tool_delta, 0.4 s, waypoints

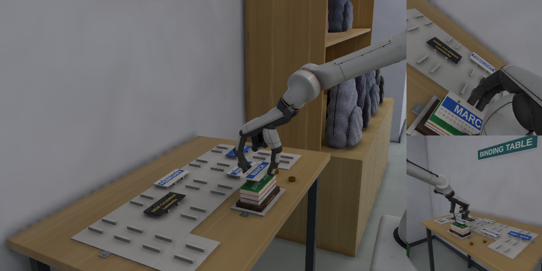R 145 440 1062, 0 100 0, -87 0 50, 54, tips 21 29 176, 34 104 178, 9 104 178, -14 60 80, -31 59 72. Base. Camera 542, -1 30 95, 100 5 0

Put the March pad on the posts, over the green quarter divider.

R500500509500500500485t501507499i500496499m499498499r500500500l501500501 B500500500
